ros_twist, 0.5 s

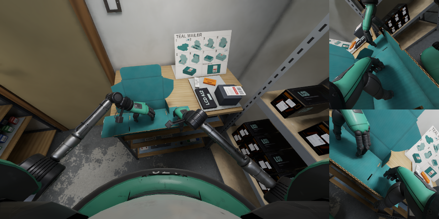R 399 -76 853, 0 1 -100, 97 25 1, 83, tips 15 -2 125, 21 96 126, 4 96 125, -12 97 121, -27 94 107. L 425 117 838, 1 0 -100, -17 98 0, 73, tips 15 -3 124, 21 -91 125, 4 -91 126, -13 -91 122, -27 -93 108. Base. Head 0 53. Camera 84 0 1409, 59 0 -81, 0 -100 0

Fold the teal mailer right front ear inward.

right_twist: {linear: {x: 0.088, y: 0.097, z: -0.014}, angular: {x: 0.00, y: 0.01, z: -0.16}}
right_gripper: {position: 0.083}
right_thumb: {thumb_x: 0.000, thumb_y: 0.000, thumb_z: 0.000}
right_index: {index_x: 0.000, index_y: 0.000, index_z: 0.000}
right_middle: {middle_x: 0.000, middle_y: 0.000, middle_z: 0.000}
right_ring: {ring_x: 0.000, ring_y: 0.000, ring_z: 0.000}
right_little: {little_x: 0.000, little_y: 0.000, little_z: 0.000}
left_twist: {linear: {x: 0.000, y: 0.000, z: 0.000}, angular: {x: 0.00, y: 0.00, z: 0.00}}
left_gripper: {position: 0.076}
left_thumb: {thumb_x: 0.000, thumb_y: 0.000, thumb_z: 0.000}
left_index: {index_x: 0.000, index_y: 0.000, index_z: 0.000}
left_middle: {middle_x: -0.001, middle_y: -0.001, middle_z: -0.002}
left_ring: {ring_x: 0.000, ring_y: 0.000, ring_z: 0.000}
left_little: {little_x: 0.000, little_y: 0.000, little_z: 0.000}
cmd_vel: {linear: {x: 0.000, y: 0.000}, angular: {z: 0.000}}
head: {pan: 0.00, tilt: 0.00}
